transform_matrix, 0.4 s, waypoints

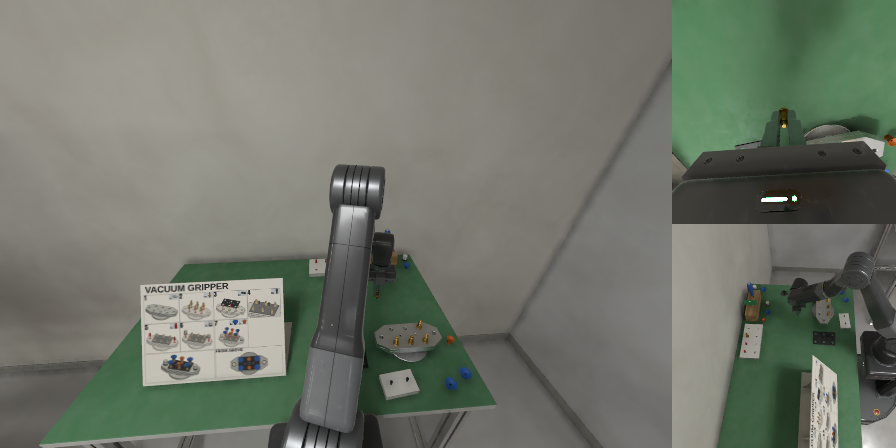R 539 -220 947, 1 0 -100, -17 -99 0, 11. Base. Camera -77 -8 1601, 87 -7 -49, -8 -100 0
matrix: 0.986 -0.165 0.006 0.539 -0.165 -0.986 -0.001 -0.220 0.006 0.000 -1.000 0.947; gripper: 0.011
base: 0.000 0.000 0.000

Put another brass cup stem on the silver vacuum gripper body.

matrix: 0.986 -0.166 0.001 0.454 -0.166 -0.986 -0.004 -0.269 0.002 0.003 -1.000 0.950; gripper: 0.000
